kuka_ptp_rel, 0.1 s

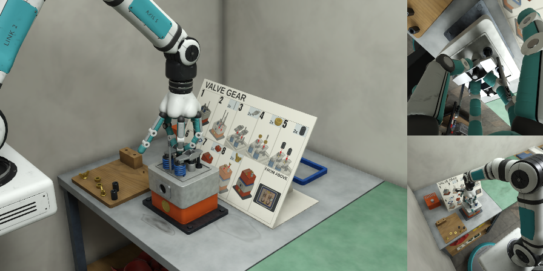R joints -1 28 106 1 50 91, 561 16 180, -7 1 -100, 0 -100 -1, 25, tips 0 -19 147, 89 -29 145, 12 17 146, -12 17 146, -96 -32 142. Torso joints 744. Base. Camera -161 -920 755, 59 69 -42, 75 -66 -1

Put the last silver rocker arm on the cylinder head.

GRIP(25.0)
SET_thumb({thumb_x 0.0, thumb_y -2.5, thumb_z 1.0})
SET_middle({middle_x 0.4, middle_y 1.7, middle_z 0.5})
SET_ring({ring_x -0.4, ring_y 1.7, ring_z 0.5})
